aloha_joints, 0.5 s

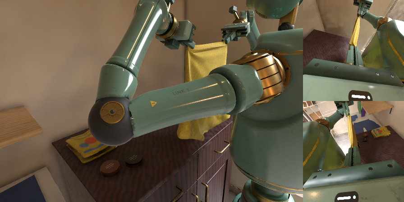R joints 67 60 -16 134 153 -82 -164, 281 -131 450, 3 90 -43, 100 -3 -1, 3. L joints 69 66 -20 134 156 -79 -171, 281 140 453, 4 -90 -43, -100 -4 0, 3. Torso joints 401. Base. Camera -78 666 487, 69 -63 -35, -69 -72 -6
[1.208, 1.150, -0.354, 2.332, 2.731, -1.370, -2.985, 0.03, 1.167, 1.043, -0.287, 2.344, 2.673, -1.439, -2.868, 0.03, 0.401, 0.000, 0.000, 0.000]

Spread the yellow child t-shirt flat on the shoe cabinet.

[1.209, 1.151, -0.353, 2.331, 2.735, -1.374, -2.985, 0.02, 1.168, 1.043, -0.287, 2.343, 2.676, -1.442, -2.868, 0.02, 0.401, 0.000, 0.000, 0.000]
